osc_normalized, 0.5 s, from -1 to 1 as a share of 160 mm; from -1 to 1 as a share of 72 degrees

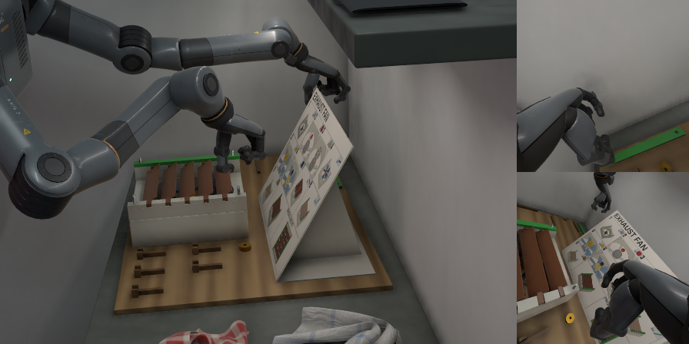R 544 -42 192, 0 0 -100, 82 58 0, 23, tips 17 19 108, 26 73 109, 6 44 75, -13 41 66. L 784 371 192, 7 2 -100, -98 -17 -7, 20, tips 17 -21 107, 26 -71 109, 6 -44 74, -13 -40 67. Base. Camera 496 -1497 741, 5 93 -36, 100 -8 -5

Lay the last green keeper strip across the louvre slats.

[0.001, 0.001, -0.326, 0.000, 0.000, 0.000, 0.52, 0.000, 0.000, 0.000, 0.000, 0.000, 0.000, 0.000, 0.000, 0.000, 0.000, 0.000, 0.000, -0.002, 0.002, -0.326, 0.000, 0.000, 0.000, 0.59, 0.000, 0.000, 0.000, 0.000, 0.000, 0.000, 0.000, 0.000, 0.000, 0.000, 0.000, 0.000, 0.000, 0.000, 0.000]
